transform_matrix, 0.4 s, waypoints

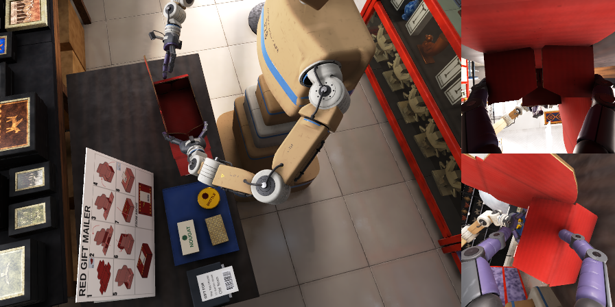R 452 -114 121, 30 90 -31, 29 -40 -87, 71, tips 0 -49 146, 0 39 147. L 425 100 47, 9 -88 -47, 100 9 3, 126, tips 0 82 142, 0 -76 145. Base. Camera 441 700 1191, -13 -38 -92, -97 23 4
right matrix: 0.906 0.295 0.305 0.452 -0.174 -0.397 0.901 -0.114 0.387 -0.869 -0.308 0.121; gripper: 0.071; thumb: 0.000 -0.049 0.146; index: 0.000 0.039 0.147
left matrix: -0.012 0.996 0.091 0.425 0.471 0.086 -0.878 0.100 -0.882 0.033 -0.470 0.047; gripper: 0.126; thumb: 0.000 0.082 0.142; index: 0.000 -0.076 0.145
base: 0.000 0.000 0.000

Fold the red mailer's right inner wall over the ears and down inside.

right matrix: 0.907 0.289 0.306 0.449 -0.165 -0.426 0.890 -0.107 0.387 -0.857 -0.339 0.113; gripper: 0.092; index: 0.000 0.061 0.145
left matrix: -0.004 0.997 0.083 0.424 0.473 0.076 -0.878 0.096 -0.881 0.036 -0.472 0.045; thumb: 0.000 0.065 0.149; index: 0.000 -0.046 0.152
base: 0.000 -0.001 0.000
